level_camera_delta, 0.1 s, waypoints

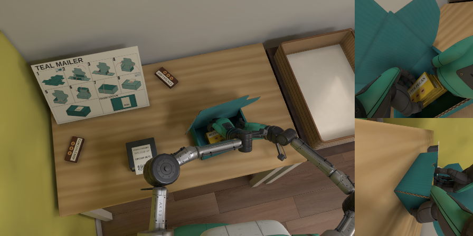R 294 1288 476, -10 71 69, -97 7 -22, 4, tips 14 44 123, 21 62 123, 4 63 124, -12 64 121, -27 63 110. L 175 1244 428, -21 98 -4, 33 3 -94, 47, tips 15 -13 124, 21 -75 125, 3 -75 125, -13 -70 122, -28 -70 109. Base. Camera 2121, 0 93 37, 100 0 0

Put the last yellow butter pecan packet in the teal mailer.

R501510500498500500496t506536478i500485495m500491496r500494498l500499500 L500514504501501500486t501490499i500506499m500504499r500501500l500500500 B500500499
